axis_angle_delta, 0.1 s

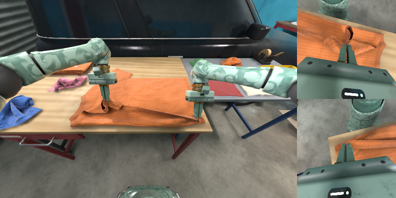R 452 -235 838, -62 0 -79, 0 100 -1, 3. L 514 203 892, -50 -1 -87, 0 100 -1, 4. Base. Head 0 49. Camera 198 0 1250, 66 0 -75, 0 -100 0

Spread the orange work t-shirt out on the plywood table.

right position: 0.0 0.0 0.1; rotation: 0.39 0.70 0.60 0.1; gripper: 0.0
left position: 0.2 0.0 0.0; rotation: -0.48 0.86 0.15 0.1; gripper: 0.6
base: 0.0 0.0 0.0
head: 0.0 -0.1
